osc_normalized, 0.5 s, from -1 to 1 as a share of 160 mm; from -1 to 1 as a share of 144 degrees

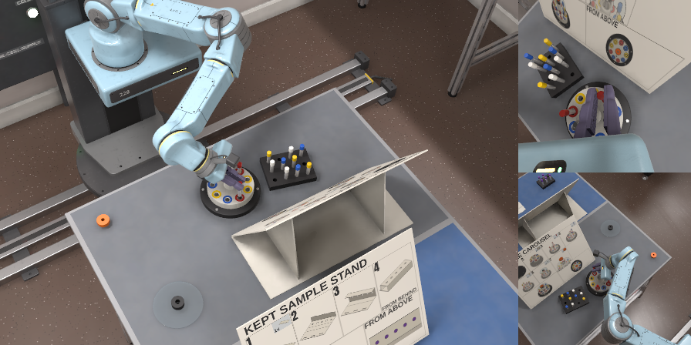R 709 30 108, 52 57 -63, 74 -67 0, 10. Camera 1476 -425 1445, -47 32 -82, 52 85 3

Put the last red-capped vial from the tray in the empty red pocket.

[-0.002, 0.006, -0.165, 0.000, 0.000, 0.000, 1.00]
